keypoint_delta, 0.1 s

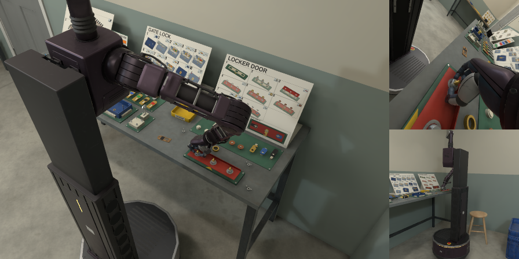R 14 987 899, 0 100 0, -82 0 58, 13, tips 14 21 91, 14 56 92, 5 37 55, -8 35 50, -18 34 45. Base. Camera 1803, 0 68 73, 100 0 0

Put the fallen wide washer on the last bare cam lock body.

R500501500489499507510499492t499502499i501497499m500500501r500500500l500500500 B500500500
